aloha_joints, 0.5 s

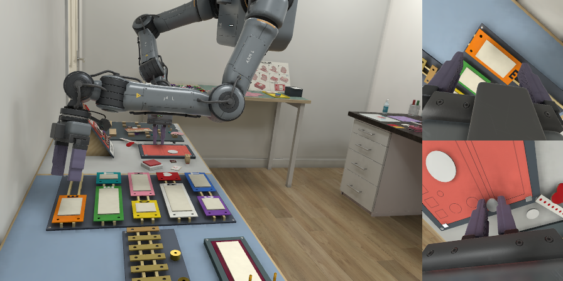R joints 69 30 -121 113 -56 -32 -92, 276 -143 851, 0 0 -100, 98 -18 0, 19. L joints 19 16 -6 80 1 -91 26, 567 390 927, 13 30 -95, 45 -87 -21, 94. Torso joints 637. Base. Camera 475 1273 1276, -27 -92 -27, -96 25 10
[0.338, 0.285, -0.112, 1.398, 0.021, -1.590, 0.458, 1.00, 1.206, 0.527, -2.115, 1.964, -0.984, -0.558, -1.604, 0.20, 0.637, 0.000, 0.000, 0.000]

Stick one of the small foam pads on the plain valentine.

[0.339, 0.285, -0.112, 1.396, 0.021, -1.589, 0.459, 1.00, 1.170, 0.491, -2.122, 2.012, -1.014, -0.625, -1.519, 0.17, 0.637, 0.000, 0.000, 0.000]
